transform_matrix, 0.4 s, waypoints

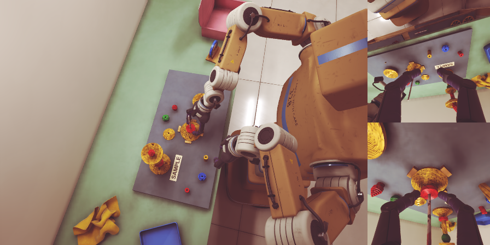R 469 15 889, 36 23 -90, -53 85 0, 36, tips 0 -26 146, 0 27 147. L 353 158 1027, 29 -11 -95, 36 93 0, 34, tips 0 26 146, 0 -24 147. Base. Camera 393 382 1853, 11 -37 -92, -99 -9 -8
right matrix: -0.768 -0.531 0.359 0.469 -0.479 0.848 0.229 0.015 -0.426 0.004 -0.905 0.889; gripper: 0.036; thumb: 0.000 -0.026 0.146; index: 0.000 0.027 0.147
left matrix: -0.885 0.365 0.289 0.353 0.346 0.931 -0.115 0.158 -0.311 -0.001 -0.950 1.027; gripper: 0.034; thumb: 0.000 0.026 0.146; index: 0.000 -0.024 0.147
base: 0.000 0.000 0.000

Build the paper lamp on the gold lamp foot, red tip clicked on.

right matrix: -0.746 -0.567 0.349 0.459 -0.512 0.824 0.243 -0.017 -0.425 0.003 -0.905 0.914; gripper: 0.050; thumb: 0.000 -0.032 0.146; index: 0.000 0.032 0.147
left matrix: -0.855 0.394 0.337 0.393 0.365 0.919 -0.148 0.146 -0.368 -0.003 -0.930 0.940; gripper: 0.033; thumb: 0.000 0.025 0.146; index: 0.000 -0.025 0.147
